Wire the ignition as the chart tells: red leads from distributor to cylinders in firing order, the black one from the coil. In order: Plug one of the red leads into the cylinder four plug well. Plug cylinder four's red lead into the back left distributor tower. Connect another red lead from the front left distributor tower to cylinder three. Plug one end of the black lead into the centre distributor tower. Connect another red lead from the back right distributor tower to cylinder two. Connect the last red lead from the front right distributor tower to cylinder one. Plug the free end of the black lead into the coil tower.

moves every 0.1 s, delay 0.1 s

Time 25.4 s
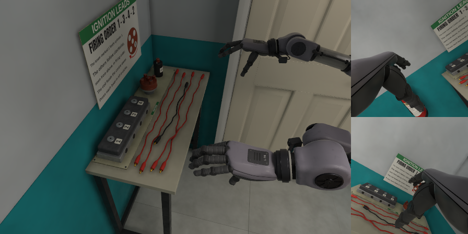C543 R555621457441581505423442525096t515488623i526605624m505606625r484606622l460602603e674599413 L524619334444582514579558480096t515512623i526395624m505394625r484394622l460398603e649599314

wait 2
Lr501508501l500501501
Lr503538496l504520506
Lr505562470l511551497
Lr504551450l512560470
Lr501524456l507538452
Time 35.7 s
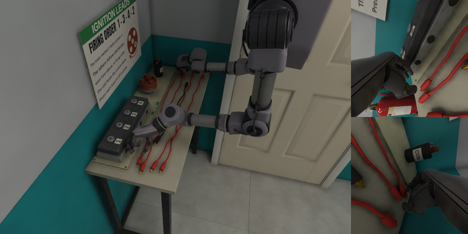C543 R513704582512581557404496526027t515525624i522567625m505568625r489540566l473538560e598650510 L462698411475581448596516477028t515475624i522431625m505432625r489460566l473462560e573649407

R475489503503500510500i500501500
R485491502502500508500
R497495500i500502500
hold
R500499500
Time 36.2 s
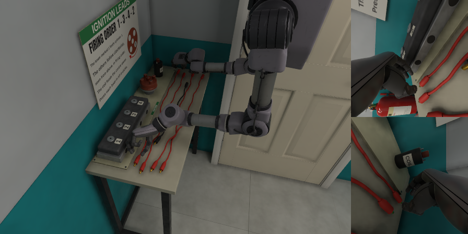C543 R506700583504580559405485526028t515525624i522568625m505568625r489540566l473538560e596650510 L462698411475581448596516478028t515475624i522431625m505432625r489460566l473462560e573649407

hold
hold
R499504501501501501500 L500505500499501500500
R498508501501503501500 L500511500
R498513500500504500500 L500517500499502500500
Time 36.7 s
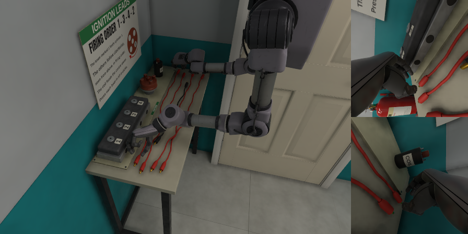C543 R506702584504580560405484528028t515525624i522568625m505568625r489540566l473538560e596650511 L461700411474581447596515477028t515475624i522431625m505432625r489460566l473462560e572649406

R497517500500505500500 L499520500499502501500
R498517500 L499520500
R499513500 L499516500500501500500
R500508501501501500500 L500511500
R500506501 L500507500
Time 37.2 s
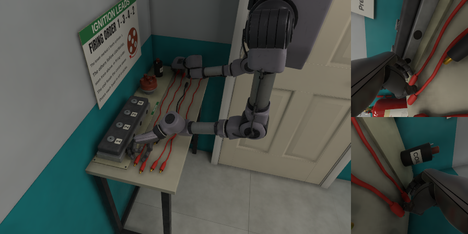C543 R505708584507579560407484532026t515525624i522566625m505568625r489540566l473538560e592650512 L461708411472580447595516474028t515475624i522432625m505432625r489460566l473462560e570650404

R500504500500500500500i500503501
Ri500505501
Ri501507502
Li500498500
Rt500502500i500504502m500498500 Lt503499500i500501500m500502500
Rt500505500i500499501m500495500 Lt502496500i500504500m500505500
Rt500505500i500497501m500495500 Lm500505500
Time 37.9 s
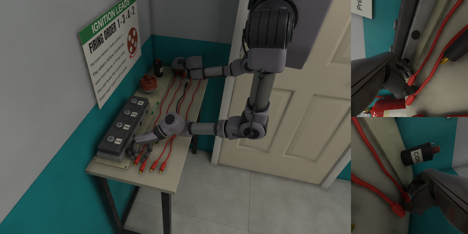C543 R505708584506579561407483532024t515526624i522564625m505567625r489540566l473538560e592650512 L461709411473580447595515474027t513474624i522433625m505433625r489460566l473462560e570650404

Rt500505500i500496500m500495500 Lt502496500i500505500m500505500
R500502500t501504500i499494500m500495500 Lt502496500i500504500m500505500
Rt501505500i499494500m500495500 Lt502496500i500505500m500505500
Rt502500500i500500499m500495500 L501502499t502496500i500505500m500505500
Ri500501499m500495500 Lt502496501i499506500m500505500
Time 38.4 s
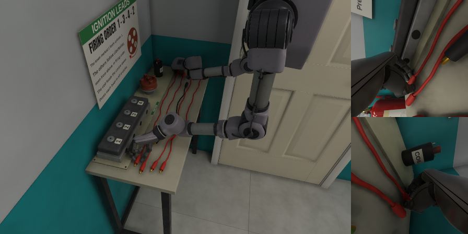C543 R504709584507579561407484532013t513531625i521559626m505559625r489540566l473538560e592650512 L460709411472580447595516474014t514469624i522439626m505441626r489460566l473462560e570650404

Rm500497500 Lt501499500i500502499m500501499
Rt502513496i499492498m500495497r500500498l500500499 Lt502488496i500506497m500505497r500500499l500500498
Rt503525491i499486496m500491494r500500497l500500497 Lt504477491i499511495m500510494r500500497
Rt505533486i499483494m500487492r500500497 Lt505470487i499516494m500514493l500500497
Rt505531487r500500497l500500497 Lt504472488r500500497
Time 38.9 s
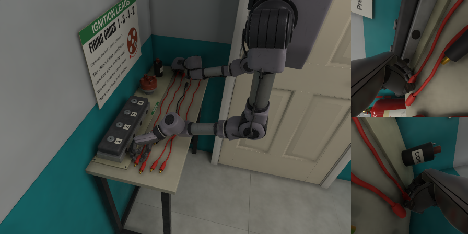C543 R504709584507579561407484532010t513532624i521558625m505557625r489540565l473538559e592650512 L461709411472580447595516474010t514467624i522441625m505443625r489459564l473462558e570650404

Rr500500497l500500498 Li499517494m500515493r500500497l500500498
Ri499483493m500486492r500500497l500500498 Ll500500498
Rr500500497l500500498 Lm500515492r500500497l500500498
hold
Rr500501497l500501498 Lt505472488r500499497l500499498
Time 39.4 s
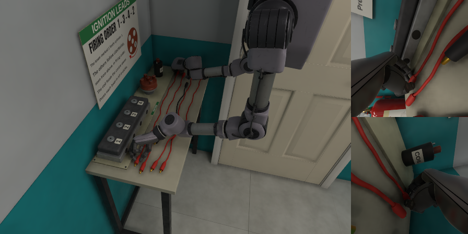C543 R504709584507579560407483532009t513534624i521558625m505557625r489540559l473538554e592650512 L460709411472580447595516474009t513466624i521441626m505443625r489459559l473462555e570650404

hold
hold
R500492496498501500500t506529488r500501499l500501498 L503492504501500499500r500499499l500499498
R498482491496501501500 L503480509504499498500
R490467483491502504500 L496463513510497498500t505475490i499515494m500513493r500499499
R483457477485504508500t506526490i499484494m500487494r500501499l500501499 L488452515516494498500t504479492i499513495m500511494r500499499l500499499
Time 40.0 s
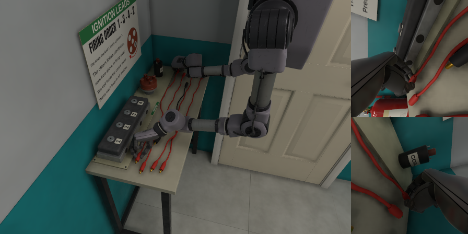C543 R503702580506583555408483535009t513534624i521558625m505557625r488542556l472539551e592650508 L461701414475584452596516477009t513466624i521441626m505443625r488458556l472461551e572649408

R474456472479505511500t506529488i499482493m500486493 L481452518522493497500t505476490i499514494m500513493
R470460471475505512500 L480458522526494496500t505473489i499516494m500514493
R467460469472502511500 L482463531528498494500t505472488i499516493m500514492
R465459468471497510500t505526489i499483493m500488493 L486467540529503492500t504475490i499515494m500513493
R464460468471492509500t505529488i499482492m500486492 L490474549528508492500t504474489i499516494m500514493
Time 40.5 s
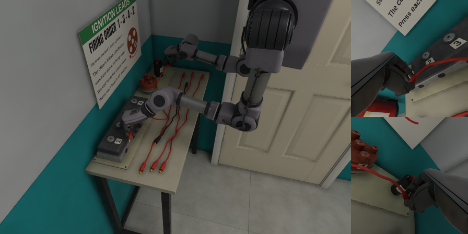C543 R490683565492598519413484546009t513534624i521559626m505557625r488543555l472540550e585649504 L453682427483598488598516490009t514466624i521441625m505443625r488457555l472460551e565649413

R464464469472488508500 L494479552527510492500t505472488i499516493m500514492
R464469471473485507500 L497483556528511492500
R464474473473484506500t506529488 L497486556528511492500
R465482476472487506500 L494490550528509492500
R466490479470490507500 L490493542528507490500
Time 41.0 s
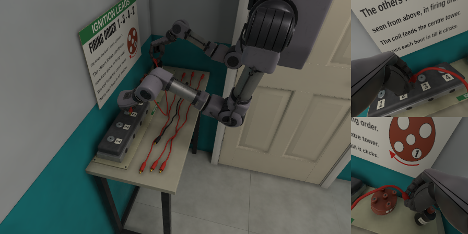C543 R471667547482593468405492531009t513534624i521558626m505557625r488543555l472540550e572645514 L451672457499593537597510478009t513466624i521441625m505443625r488457555l472460551e553648418

R470497481470494506500 L487498533528505489500
R473501483470497504500 L487501529527503488500
R479506484475499502500 L489505524522501488500
R484511484480500502500 L492509520518500489500
R491514486486500502500 L496512515512499493500
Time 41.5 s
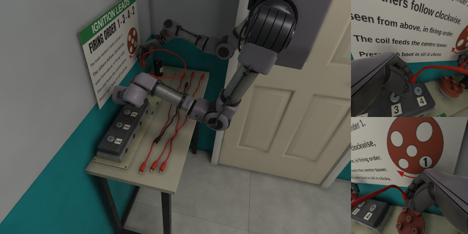C543 R457665535480566428403498525008t512534624i521558625m505557625r488543555l472540550e562638525 L446670475518566573596502474009t513466624i521441625m505443625r488457555l472460551e540647413

R495513488491500501500 L498513511508499496500
R498508494 L500509506504499498500
Rt507526490i499484493m500488494 Lt504479492i499512495m500511494
Rt507520493i499486494m500491495 Lt504481493i499511496m500510495
L500501500
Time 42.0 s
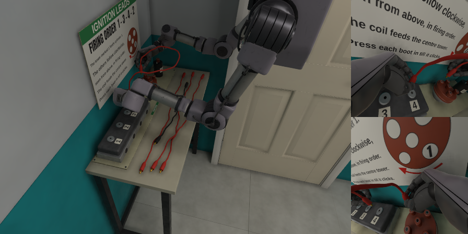C543 R455669531479557421403499525009t513533624i521558625m505556625r488543555l472540550e560637525 L445674479521557579597500474009t513466624i521441625m505443625r488457555l472460551e537647412

Ri499486495m500491496
Rt504522492i499487495m500492496
hold
R500503499501500500500 L501502502
R500509497502500499500 L504507507499500501500
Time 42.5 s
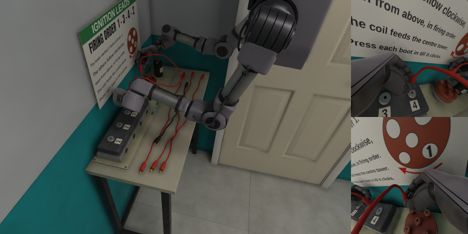C543 R455669531479558421403499525009t514533624i521558625m505556625r488543555l472540550e560637525 L445674479521558579597500475010t514467624i521441625m505443625r488457555l472460551e537647413

R500511497502500499500 L506510511499500502500
R500507498 L506511512499500502500
R500503499501500500500 L504509509
R499505498502500499500 L503506506
R499507498 L502506504
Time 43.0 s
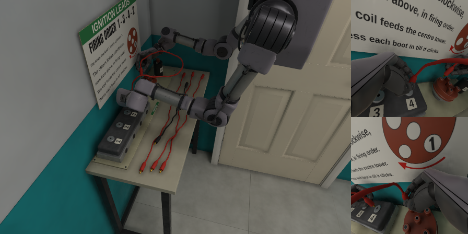C543 R455673530480560422403499525009t514533624i521558625m505556625r488543555l472540550e560637524 L447678484519559578597502475010t514467624i521441625m505443625r488457555l472460551e540647417

R500508499 L501506502
R500507500 L500506500
R500507500 L500507499
R500505500 L500506499
Rt504522492i499485494 L500503500
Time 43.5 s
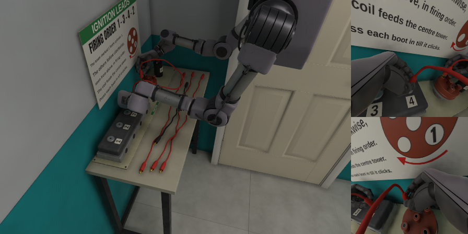C543 R454677529480561423403500525008t514533624i521558625m505555624r488543555l472540550e559637523 L447682485519559578597502475010t514467624i521441625m505443625r488457555l472460551e540646417

Rt503525490i499483493m500491496 Lt504478491i499513495m500512494
R501503499t503528488i499482492m500490495 L501501499499500500500t504481493i499512496m500510495
Rt504529488i498481492
hold
L500501500500500500500t504479492i499513495m500511494
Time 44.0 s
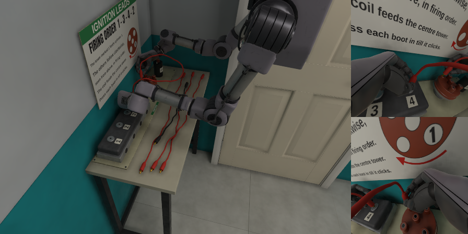C543 R454677530480561423403500525008t514533624i521558625m505555624r488543555l472540550e559637524 L448682485519559578597502475010t514467624i521441625m505443625r488457555l472460551e540647417

R501502499 Lt504475490i499515494m500513493
R500500499 Lt505472488i499516493m500514492
R500498500 L501500499
R500496500
R500495500t504524491i499483493m500491496 Lt505474489i499514494m500513493
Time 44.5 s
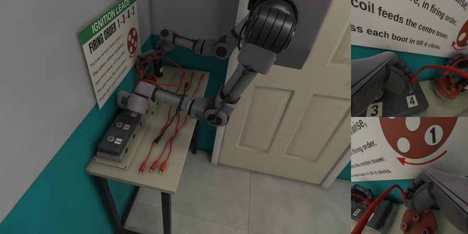C543 R454676530480561423403500525008t512534624i521557625m505556625r488543555l472540550e559637524 L448682485519559578597502475009t513466624i521442625m505443625r488457555l472460551e540647417

Rt506524491 Lt504481493i499511496m500510495
Rm500491495
hold
hold
hold
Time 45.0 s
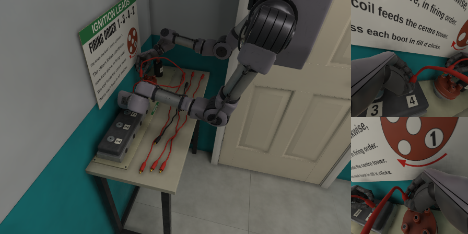C543 R454675530480561423403500525008t512534624i521557625m505556625r488543555l472540550e559637523 L448682485519559578597502475010t513467624i521441625m505443625r488457555l472460551e540647417

hold
R501500500502500500500
R502499500504500499500
R503499500
R502500500502500499500
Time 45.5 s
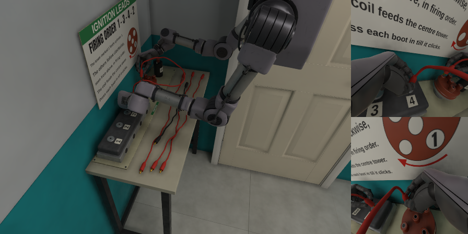C543 R455675530481564425403500525008t512534624i521557625m505556625r488543555l472540550e560638522 L448682485519559578597502475010t513467624i521441625m505443625r488457555l472460551e540647417

R501502500t508524491
R500503499501500500500
R500504500
R500505500
Ri499483492m500494497
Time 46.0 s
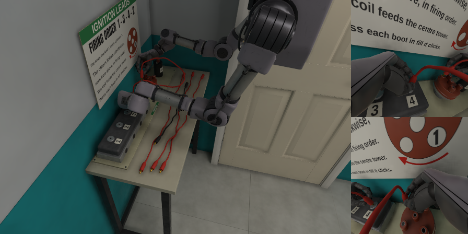C543 R455677530481565426403500525000t516543621i521551623m505550622r488543555l472540550e560638522 L448682485519559578597502475010t513467624i521441625m505443625r488457555l472460551e540647417

Rt502518492i499490496m500494497
Rt503521490i499489495m500493496
Rt500494503i500502502m500504504r500497511l501497509
Rt500496503i500499501m500502504
Rt500498503i500498501m500501503
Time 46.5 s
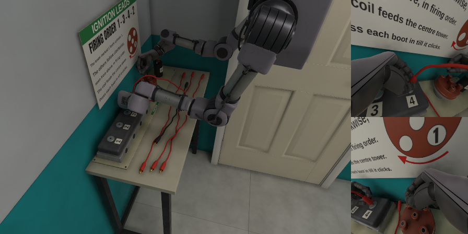C543 R455677530481565426403500525000t515541623i521553625m505552625r489540564l473537558e559638522 L448682485519559578597502475010t513467624i521441625m505443625r488457555l472460551e540647417

Rt500502501r500500502
Rt501509497i500495498m500495498r500500499l500501500
Rt502521491i499488495m500490494r500500497l500500498
Rt504530484i499483492m500485491r500500497l500500497
Rt504528485m500487492r500500497
